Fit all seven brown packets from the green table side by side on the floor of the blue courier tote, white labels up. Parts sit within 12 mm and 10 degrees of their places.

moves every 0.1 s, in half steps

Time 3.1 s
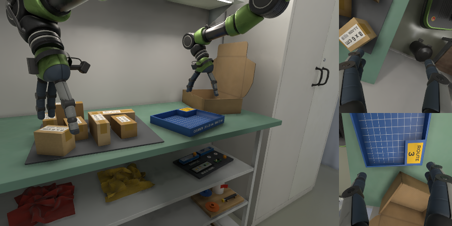C515 R542531475500600500424500565126t500425646i512574647m488574647e583445426 L440531351500600500576500435126t500575645i512426647m488426647e498446323

R504498497 L504498499t500499500i500501500m500501500
R505512495503498504500 L504502499502504500500t500491500i500509500m500509500
R507534493511496511500 L506508501502512502500t500488500i500512500m500512500
R519550478516496518500 L508514501504520503500t500489500i500511500m500511500
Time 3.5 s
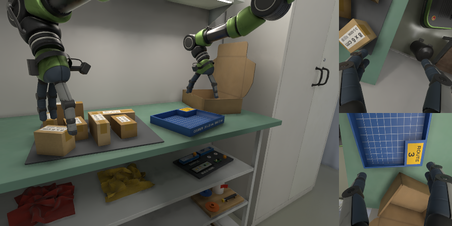C515 R542534474497600503423496564126t500425646i512574647m488574647e585447424 L440532351500600501574500433112t500566646i512436647m488436647e499446323

R536554458521496523500 L512518504506526503500t500489500i500511500m500511500
R550550442523496525500 L514520504506528503500t500489500i500511500m500511500
R567536424523496525500 L522520505506536503500t500489501i500508501m500508501
R583518404523498523500 L534520504505546505500t500497500i500504500m500504500
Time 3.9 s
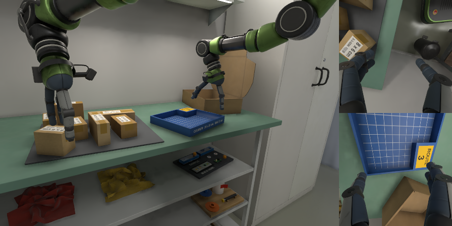C515 R549542465484598515423478560126t500425646i512574647m488574647e600465408 L442536352499600504561504421089t500553646i512447647m488447647e502449323

R600500386521500521500 L548518504506556503500t500494500i500505500m500505500
R607484375520500519500 L560512504504564503500t500483499i500514500m500514500
R612472370516502516500 L570506501502566502500t500499500i500501500m500501500
R612466370513502512500 L579498498500568502500t500505499i500497499m500497499
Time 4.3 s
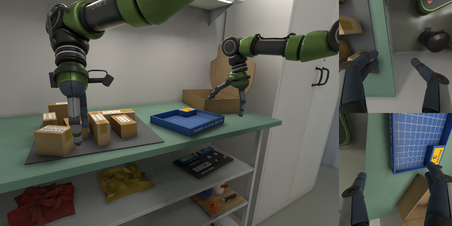C515 R566540446474593525426464558126t500425646i512574647m488574647e623476382 L451538353500600506531506405075t500545646i512454647m488454647e514459320

R612462372509502509500 L587494495498568502500i500493499m500493499
R610460373505502505500 L592488494496568501500
R610458373 L594486492496568501500t500502500
R610458373500502502500 L594484492496568501500
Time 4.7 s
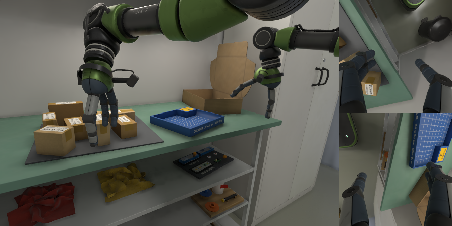C515 R583534425472592528428460557126t500425646i512574647m488574647e644474360 L465536352501600505493505400087t500553645i512448646m488448646e531469313

R610456373498502500500 L594484490496568501500
R609454375494502499500 L594482490496568503500
R609454377492502497500 L592482490496566503500
R607454379492502497500 L584482491496560501500
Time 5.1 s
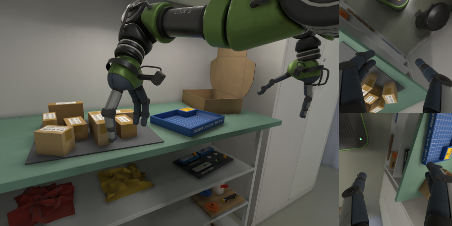C515 R600526405472592526429462559126t500425646i512574647m488574647e663465343 L480533350500600502457502410088t500553645i512448646m488448646e546474304

R597458392492500497500 L570486493496550501500
R578464412492500497500 L553488495498540500500
R557474439 L537492495498528500500
R531486464 L521496497
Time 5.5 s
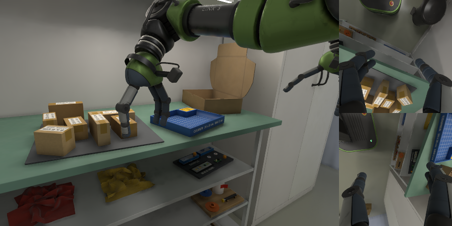C515 R613521391474594523428465560126t500425646i512574647m488574647e677453332 L489532349500600500438500421088t500553645i512448646m488448646e554476297

R514494484
R505498495498500500500
hold
R500500500
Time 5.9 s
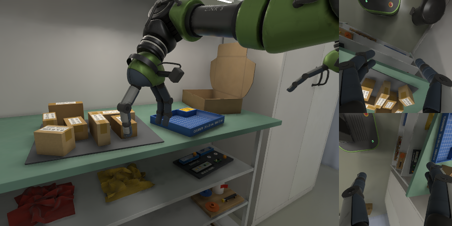C515 R614521390474594522428466561126t500425646i512574647m488574647e679451331 L489532349500600500437500423088t500553645i512448646m488448646e555476296

hold
B506502495
B517504485
B530507473
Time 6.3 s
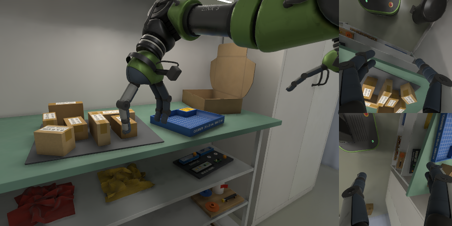C515 R613520391474594523430465563126t500425646i512574647m488574647e676451331 L488531354500600500435500424088t500553645i512448646m488448646e551476298

B540510463
B549512456
B555513451
B558513449
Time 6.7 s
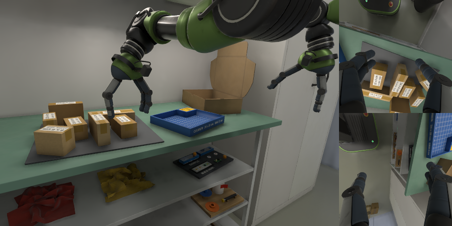C515 R601521402478594526439466572126t500425646i512574647m488574647e658451333 L472532382500600500425500434088t500553645i512448646m488448646e531476316

B556513449
B551511453
B544510459
B535508468
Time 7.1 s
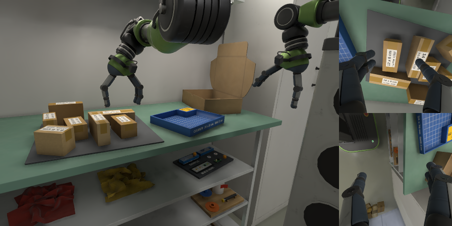C515 R593521413482594529450466579126t500425646i512574647m488574647e640451336 L462532412501600500417500445088t500553645i512448646m488448646e511476339

B523506478
L505496495 B511503490
hold
hold
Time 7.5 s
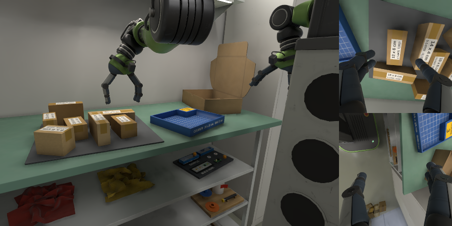C515 R592521415483594529452466581126t500425646i512574647m488574647e634450338 L461532417500600500415500447088t500553645i512448646m488448646e506476345

hold
hold
hold
hold
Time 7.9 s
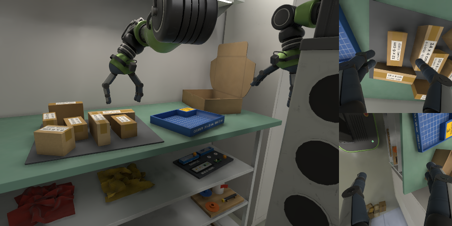C515 R592521415482594529452466581126t500425646i512574647m488574647e634451338 L462532417500600500415500447088t500553645i512448646m488448646e506476345

hold
hold
hold
L500512498t500498500i500503500m500503500
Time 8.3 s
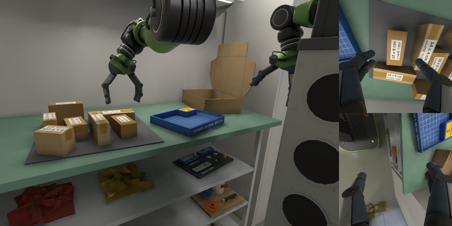C515 R592521415482594529452466581126t500425646i512574647m488574647e634451338 L461532417500600500415500447088t500553645i512448646m488448646e506476346

L498532502t500495500i500506500m500506500
L496554503
L496570501t500495500i500506500m500506500
L498576500502500500500t500495500i500505500m500505500
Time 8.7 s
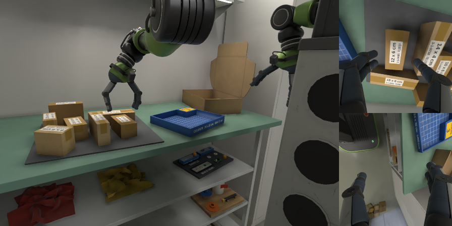C515 R592521415482594529452466581126t500425646i512574647m488574647e634451338 L461540418500600500415500447076t500548645i512455646m488455646e505476346

L500576498t500495500i500505500m500505500
L502564498t500495500i500505500m500505500
L502548498t500495500i500505500m500505500
L502530498t500495500i500505500m500505500
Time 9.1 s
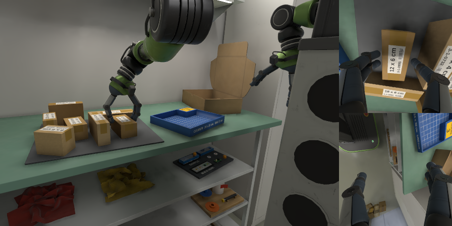C515 R592521415482594529452466581126t500425646i512574647m488574647e634451338 L461550418500600500415500447065t500542645i512460646m488460646e505476347

Lt500495500i500505500m500505500
Lt500495500i500505500m500505500
Lt500495500i500505500m500505500
Lt500499500i500505500m500505500
Lt500497500i500502500m500502500
Lt500493499i500504500m500504500
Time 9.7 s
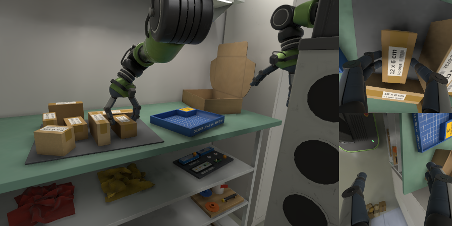C515 R592521415482594529452466581126t500425646i512574647m488574647e634451338 L461551417500600501415500447056t500539646i512465647m488465647e505476348

Lt500492499
L500490500i500505499m500505499
L500472500t500493499
L509446507500506502500
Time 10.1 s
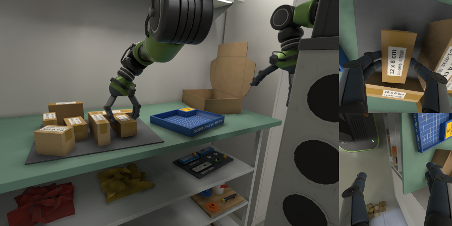C515 R592521415482594529452466581126t500425646i512574647m488574647e634451338 L461549418500600501415500447055t500537645i512465646m488465646e505476347

L521416521500518502500t500493499
L549408545500538500500
L577414573500562500500
L602438596500582500500
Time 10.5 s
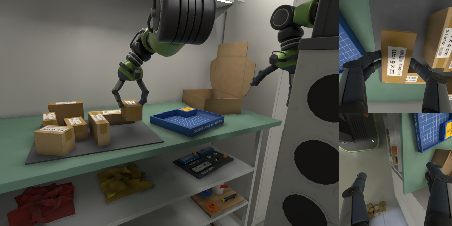C515 R592521415483594529452466581126t500425646i512574647m488574647e634451338 L469536425500600501405500468055t500537645i512465646m488465646e506476347

L616462610500594500500
L624482617500600500500
L627494620500602500500
L628502618500602500500
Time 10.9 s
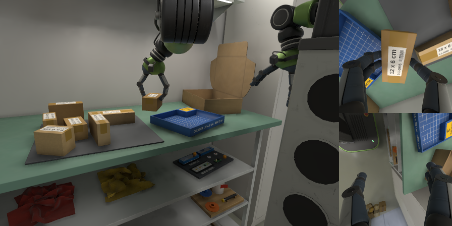C515 R592521415482594529452466581126t500425646i512574647m488574647e634451338 L489533444499600500402499522055t500537645i512465646m488465646e508475353

L626512616500600498500
L610522601500588498500
L583534578502568498500
L552534549502544498500
